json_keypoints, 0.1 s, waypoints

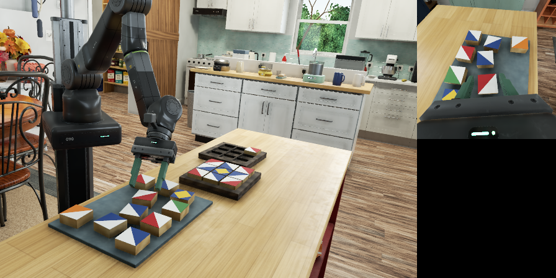R 696 18 65, 53 -47 -71, -66 -75 0, 58. Base. Camera 1415 -279 422, -80 53 -28, 53 84 8
{"arm": {"points": [632.4, 74.1, 150.6, 721.4, 47.4, 65.2, 669.8, -10.8, 65.1]}, "base": [0.0, 0.0, 0.000]}

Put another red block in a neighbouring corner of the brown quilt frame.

{"arm": {"points": [631.8, 74.1, 127.4, 721.2, 48.6, 41.8, 669.3, -10.8, 41.7]}, "base": [-0.8, -0.4, 0.000]}
